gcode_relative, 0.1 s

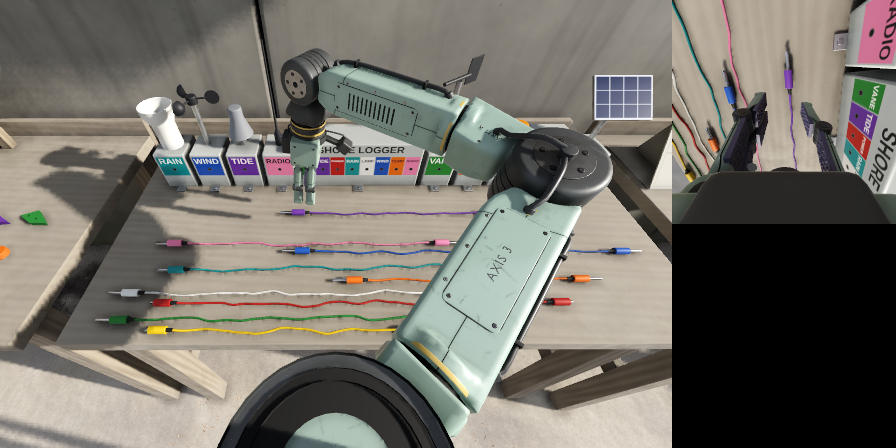R 719 65 100, 1 9 -100, 99 -10 0, 44. Base. Head 0 50. Camera 233 0 563, 64 0 -77, 0 -100 0

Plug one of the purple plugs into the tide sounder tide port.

G91 G1 X2.8 Y4.3 Z-11.9 A0.0 B-0.1 C1.5 S43.8
